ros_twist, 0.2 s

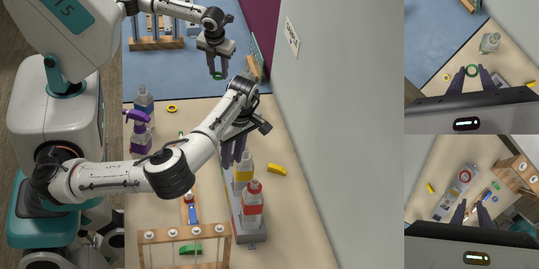R 487 -115 281, -3 7 -100, -87 -50 -1, 32. L 536 392 209, 14 20 -97, 80 -60 0, 41. Base. Camera 268 -1012 1241, 11 72 -68, 99 -13 2

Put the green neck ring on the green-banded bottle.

right_twist: {linear: {x: -0.148, y: -0.227, z: -0.018}, angular: {x: -0.29, y: -0.23, z: 1.31}}
right_gripper: {position: 0.032}
left_twist: {linear: {x: 0.212, y: 0.039, z: 0.148}, angular: {x: -0.02, y: 0.00, z: -0.35}}
left_gripper: {position: 0.032}
cmd_vel: {linear: {x: 0.000, y: 0.000}, angular: {z: 0.00}}
